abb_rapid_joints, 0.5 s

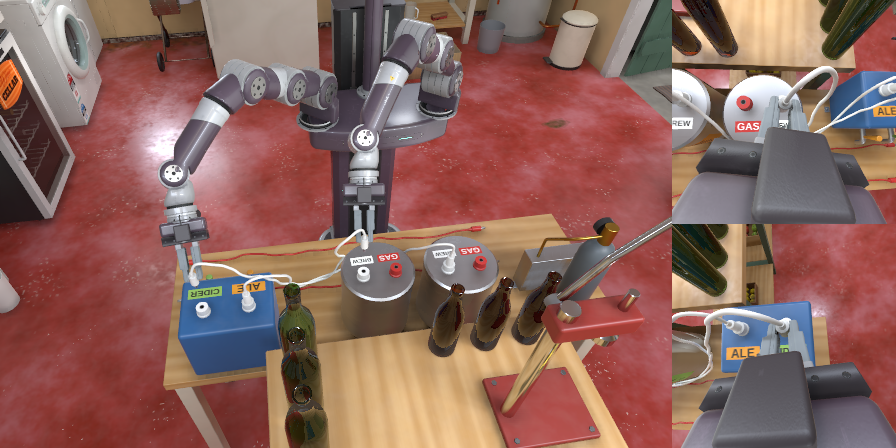R joints 42 60 -10 69 51 40 -81, 615 -533 1031, 69 6 -73, 10 -100 1, 16. L joints -40 40 5 82 -62 25 82, 578 -142 1048, 69 -9 -71, -16 -99 -3, 17. Torso joints 716. Base. Camera 1293 -303 1860, -68 9 -72, 14 99 -1
T_ROB_R: MoveAbsJ [41.6,60.2,-10.4,68.8,50.8,40.3,-81.3], vmax, fine, tool0;
T_ROB_R: g_MoveTo 16.3;
T_ROB_L: MoveAbsJ [-40.4,40.2,5.2,82.4,-62.0,25.4,82.0], vmax, fine, tool0;
T_ROB_L: g_MoveTo 16.5;
Set_torso [716.1];
Set_base [0.0,0.0,0.0];

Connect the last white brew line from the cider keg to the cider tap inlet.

T_ROB_R: MoveAbsJ [39.9,64.7,-11.3,62.2,49.1,40.7,-76.5], vmax, fine, tool0;
T_ROB_R: g_MoveTo 0.4;
T_ROB_L: MoveAbsJ [-38.6,45.4,2.9,76.8,-58.3,25.2,76.2], vmax, fine, tool0;
T_ROB_L: g_MoveTo 0.4;
Set_base [0.1,0.1,0.0];
